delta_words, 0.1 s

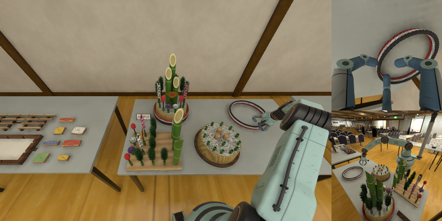R 670 721 542, 2 94 34, 8 -34 94, 39, tips 0 -29 133, 23 14 132, -23 14 132. Base. Camera 817, 0 73 68, 100 0 0

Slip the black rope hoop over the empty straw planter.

R right 1 down 7 away 2 tipaway 1 cw 1 close 1t500502499i501500500m499500500
